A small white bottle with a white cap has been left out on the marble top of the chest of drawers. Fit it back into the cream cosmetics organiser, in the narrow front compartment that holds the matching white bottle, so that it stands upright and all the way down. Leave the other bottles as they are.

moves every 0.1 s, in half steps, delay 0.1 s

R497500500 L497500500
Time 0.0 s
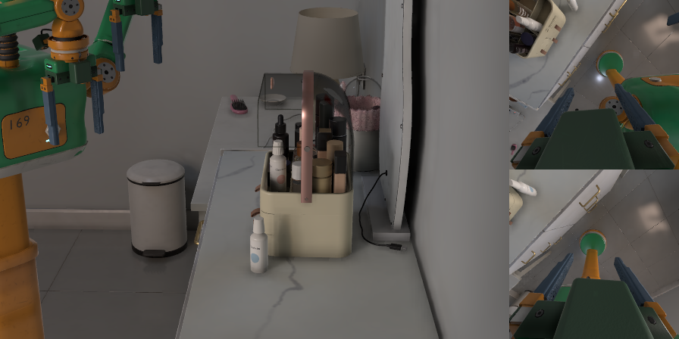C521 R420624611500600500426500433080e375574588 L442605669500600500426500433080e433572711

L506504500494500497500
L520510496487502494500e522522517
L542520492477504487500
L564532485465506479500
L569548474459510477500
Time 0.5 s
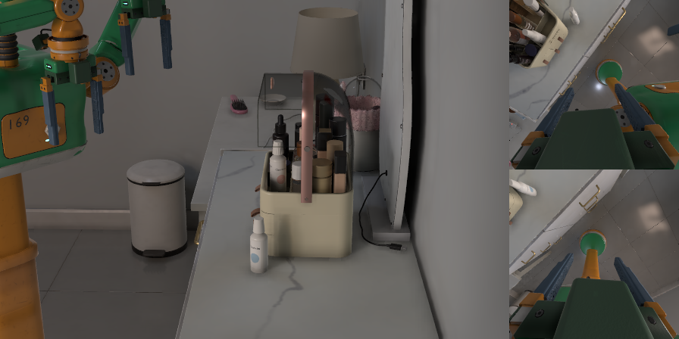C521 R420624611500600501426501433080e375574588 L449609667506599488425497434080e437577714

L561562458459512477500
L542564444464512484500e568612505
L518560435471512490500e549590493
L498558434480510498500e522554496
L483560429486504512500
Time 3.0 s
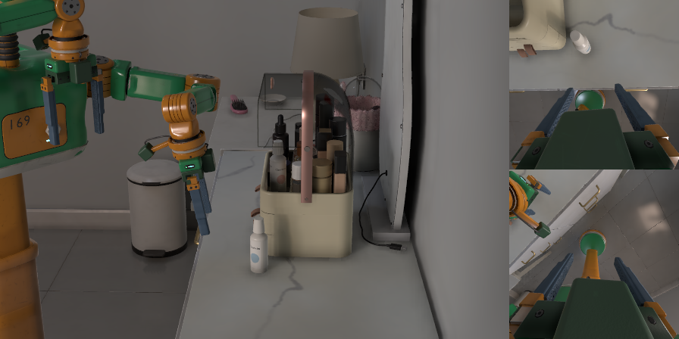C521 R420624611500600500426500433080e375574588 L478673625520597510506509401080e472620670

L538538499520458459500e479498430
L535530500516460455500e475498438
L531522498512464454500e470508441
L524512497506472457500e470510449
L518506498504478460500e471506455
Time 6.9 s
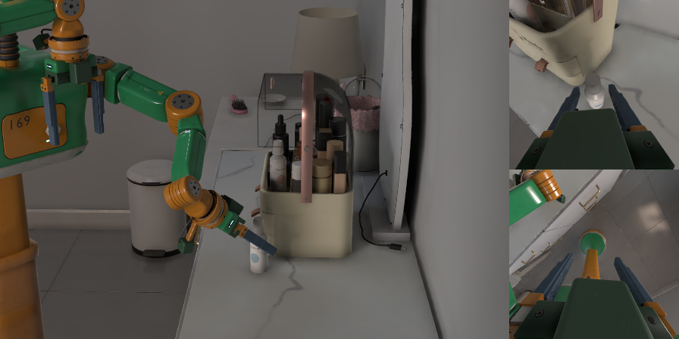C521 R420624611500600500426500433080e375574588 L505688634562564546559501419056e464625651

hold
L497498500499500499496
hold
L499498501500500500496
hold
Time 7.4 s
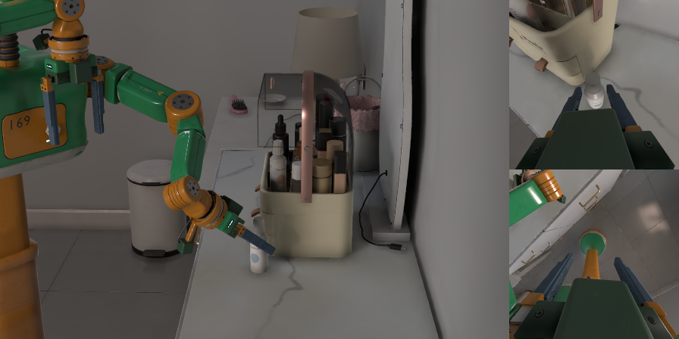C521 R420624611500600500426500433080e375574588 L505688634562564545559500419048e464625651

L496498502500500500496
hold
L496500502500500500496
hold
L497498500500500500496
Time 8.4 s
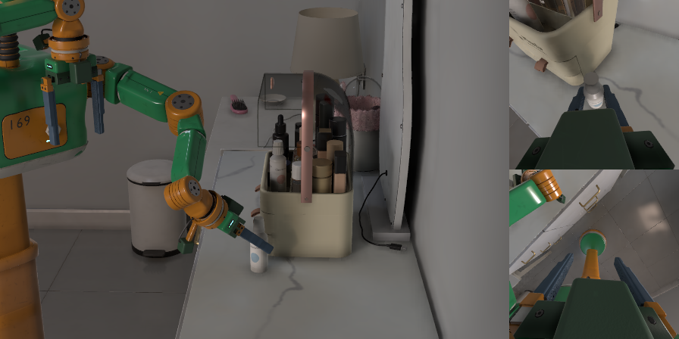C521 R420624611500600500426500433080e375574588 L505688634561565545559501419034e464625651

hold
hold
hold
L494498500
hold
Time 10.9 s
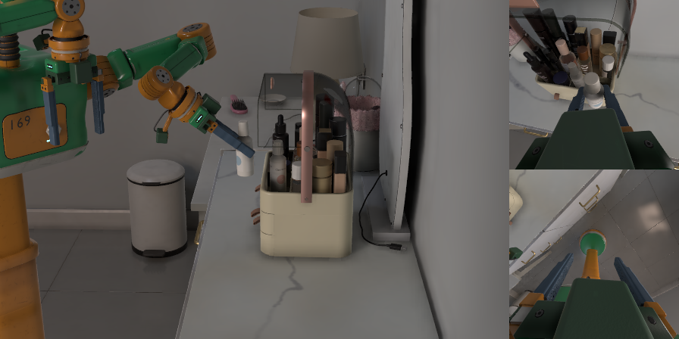C521 R420624611500600501426500433080e375574588 L498647657575564516521500402034e469599694

L511500502
L526502504
L539504505
L543506506
L543504506
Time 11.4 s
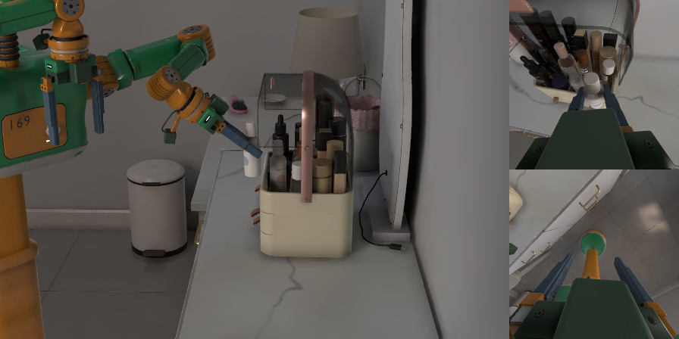C521 R420624611500600500426500433080e375574588 L503648658575565517521501402034e468601696

L540504504
L533506502
L524508503499502499500
L514514502
L507522501e503520500
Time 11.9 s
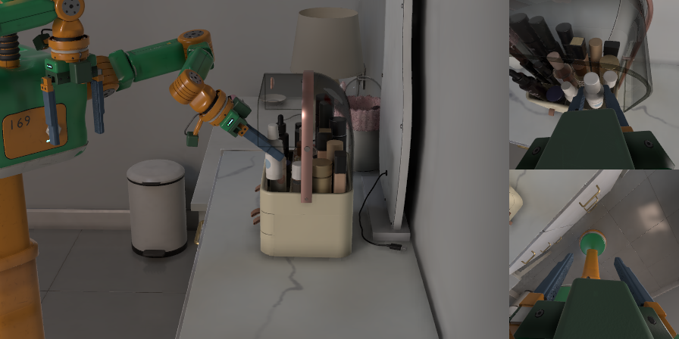C521 R420624611500600500426500433080e375574588 L513651659575565516521501402034e468604699

L500526500
L497526500
L496526499
L496528499
L496526499499500501500
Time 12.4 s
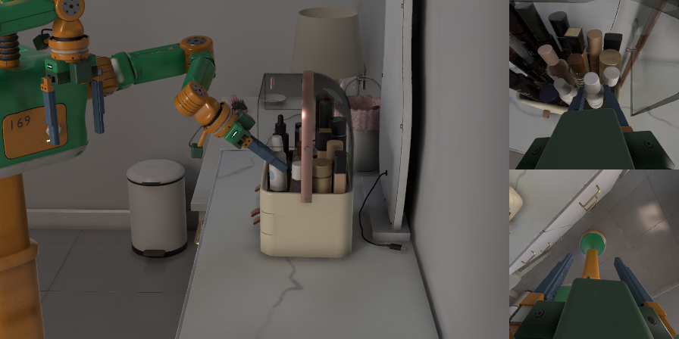C521 R420624611500600500426500433080e375574588 L515657660575564516521501402034e468608699

L494526500
L496522502
L497516500
L496508499
hold
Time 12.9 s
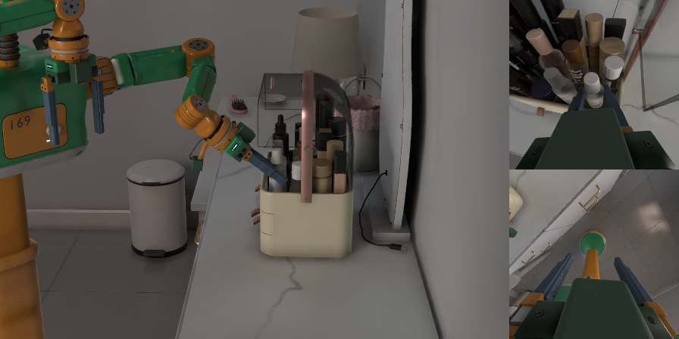C521 R420624611500600500426500433080e375574588 L515664660575564516521500402034e469609698

L497500500
hold
L499500501500500500514
hold
hold
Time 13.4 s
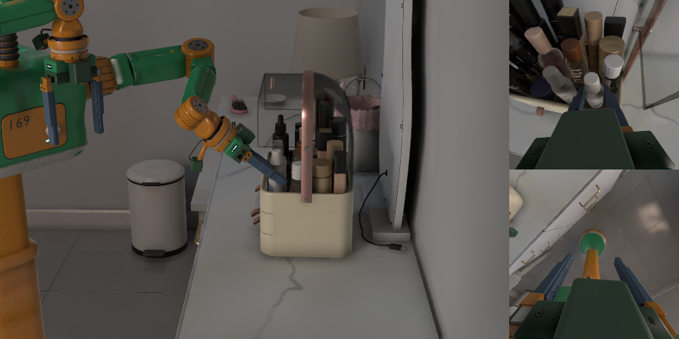C521 R420624611500600500426500433080e375574588 L514664660575564516521500402042e469609698

hold
L493496499
L487492499
L480484498
L470474495
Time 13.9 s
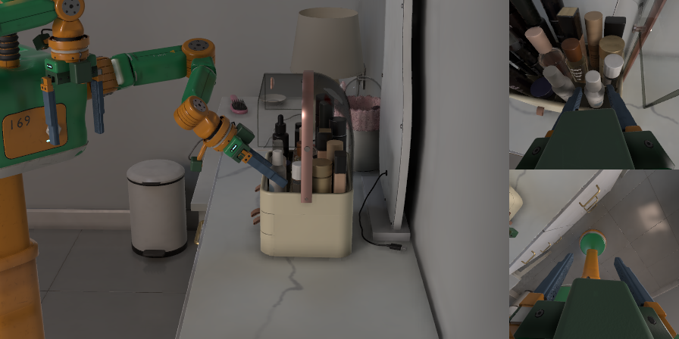C521 R420624611500600500426500433080e375574588 L514663660575564516520500402048e469609698

L460466494
L450458493
L446452492
L449452491501498499500
L456458495501498499532
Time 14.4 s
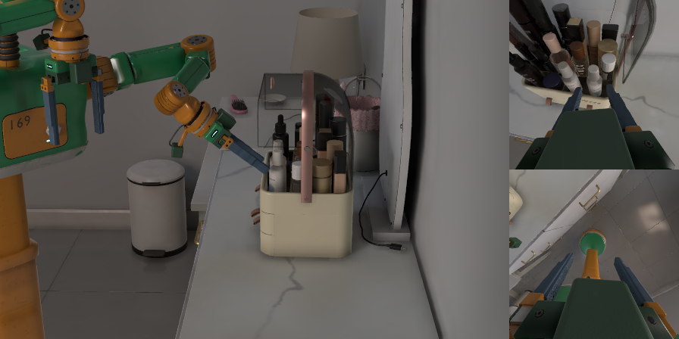C521 R420624611500600500426500433080e375574588 L504654657575565515520500402048e469606696

L469470496
L479482497
L489490501
L494496500
hold
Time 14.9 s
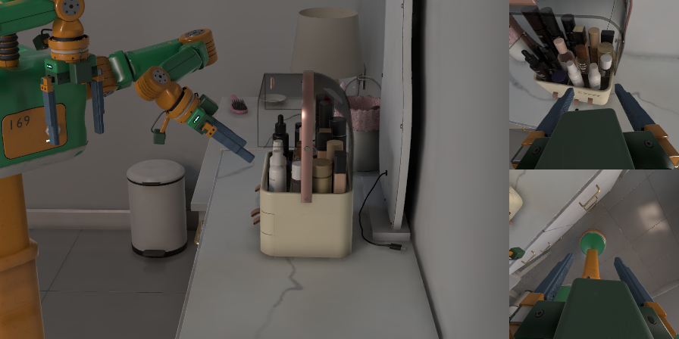C521 R420624611500600500426500433080e375574588 L497647656575564516521500402080e470602693

hold
hold
hold
hold
hold
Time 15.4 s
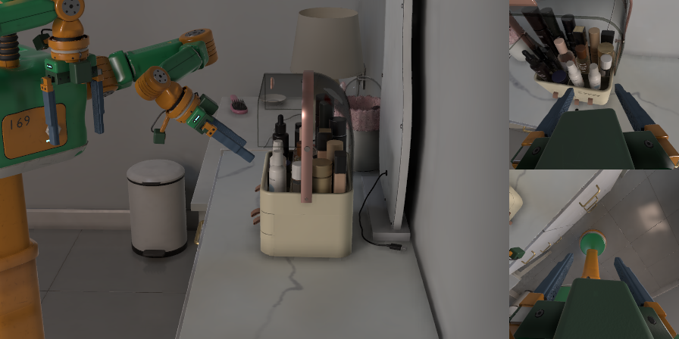C521 R420624611500600500426500433080e375574588 L497647656575564516521500402080e470602692

hold
hold
hold
hold
hold
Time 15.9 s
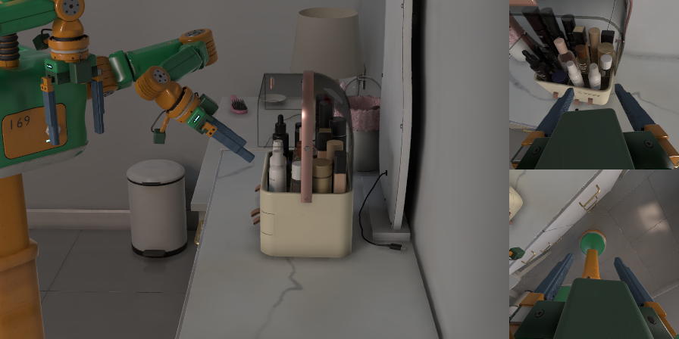C521 R420624611500600500426500433080e375574588 L497647656575564516521500402080e470602693

done
